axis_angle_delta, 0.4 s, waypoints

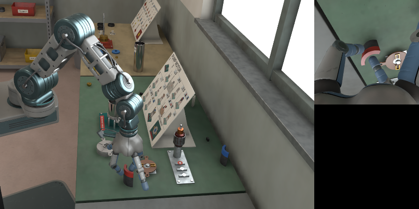R 260 -465 69, 0 0 -100, 100 2 0, 22, tips 0 -20 157, 124 0 138, 0 20 157, -124 0 138. Base. Camera -248 -1313 919, 51 70 -50, 83 -55 8

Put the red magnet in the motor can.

position: 0.0 0.0 0.1; rotation: -0.91 -0.42 -0.06 0.1; gripper: 1.3; thumb: 0.0 0.5 0.0; index: 0.1 0.0 0.0; middle: 0.0 -0.5 0.0; ring: 0.0 0.0 0.0
base: 0.0 0.0 0.0
